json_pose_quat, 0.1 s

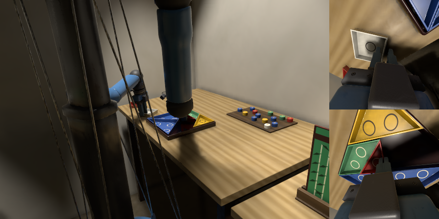R 416 -25 37, 15 -14 -98, -96 -27 -10, 2. L 425 258 30, 11 1 -99, -99 -7 -11, 22. Base. Camera -558 -607 485, 77 55 -33, 56 -83 -9
{"right": {"position": [0.416, -0.025, 0.037], "rotation": [0.012, 0.789, -0.606, 0.102], "gripper": 0.002}, "left": {"position": [0.425, 0.258, 0.030], "rotation": [0.042, -0.729, 0.682, -0.037], "gripper": 0.022}, "base": [0.000, 0.000, 0.000]}

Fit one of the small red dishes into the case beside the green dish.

{"right": {"position": [0.416, -0.025, 0.032], "rotation": [0.011, 0.789, -0.606, 0.102], "gripper": 0.000}, "left": {"position": [0.425, 0.258, 0.023], "rotation": [0.043, -0.729, 0.682, -0.038]}}
